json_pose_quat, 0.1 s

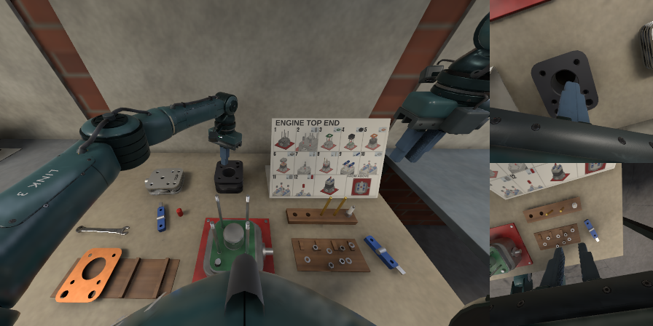R 377 -332 317, 1 0 -100, -1 -100 0, 23. L 579 75 128, -15 8 -99, 52 86 -1, 0. Base. Head 0 41. Camera 114 0 527, 75 0 -66, 0 -100 0
{"right": {"position": [0.377, -0.332, 0.317], "rotation": [0.000, -1.000, 0.007, -0.004], "gripper": 0.023}, "left": {"position": [0.579, 0.075, 0.128], "rotation": [0.081, -0.267, -0.960, -0.019], "gripper": 0.000}, "base": [0.000, 0.000, 0.000], "head": [-0.001, 0.719]}

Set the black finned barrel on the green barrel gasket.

{"left": {"position": [0.576, 0.077, 0.125], "rotation": [0.092, -0.440, -0.892, -0.043], "gripper": 0.001}}
